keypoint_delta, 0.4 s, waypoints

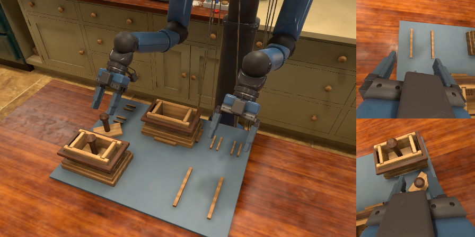R -245 587 672, -34 71 -62, -88 0 48, 54. L 141 570 514, -33 74 -59, -87 0 49, 94. Base. Camera 719, 0 69 73, 100 0 0

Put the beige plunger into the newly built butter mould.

R495505499496499500496498501 L500500500 B500500500
